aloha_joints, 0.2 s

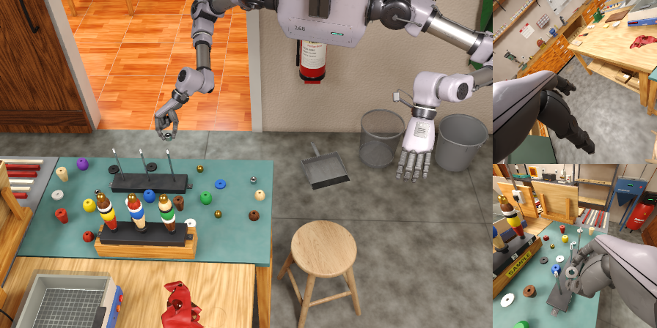R joints -42 49 119 -9 -53 128, 341 -476 235, 45 23 -86, 32 -95 -8, 10, tips 15 30 124, 22 63 125, 5 45 63, -12 43 55, -28 40 51. L joints 4 74 125 -122 71 -144, 418 341 433, 0 0 -100, -100 0 0, 96, tips 15 12 123, 26 -105 124, 5 -106 125, -16 -106 122, -40 -102 103. Torso joints 801. Base. Camera 1455 284 1482, -63 -26 -73, -34 94 -5
[0.062, 1.295, 2.185, -2.130, 1.245, -2.517, 1.00, 0.015, 0.012, 0.123, 0.026, -0.105, 0.124, 0.005, -0.106, 0.125, -0.016, -0.106, 0.122, -0.040, -0.102, 0.103, -0.732, 0.848, 2.070, -0.150, -0.932, 2.237, 0.10, 0.015, 0.030, 0.124, 0.022, 0.063, 0.125, 0.005, 0.045, 0.063, -0.012, 0.043, 0.055, -0.028, 0.040, 0.051, 0.801, 0.000, 0.000, 0.000]

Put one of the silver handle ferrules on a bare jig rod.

[0.062, 1.296, 2.185, -2.130, 1.245, -2.517, 1.00, 0.015, 0.012, 0.123, 0.026, -0.105, 0.124, 0.005, -0.106, 0.125, -0.016, -0.106, 0.122, -0.040, -0.102, 0.103, -0.645, 0.774, 2.055, -0.116, -0.965, 2.119, 0.00, 0.018, 0.044, 0.120, 0.021, 0.050, 0.121, 0.005, 0.045, 0.063, -0.012, 0.043, 0.055, -0.027, 0.039, 0.052, 0.801, 0.000, 0.000, 0.000]
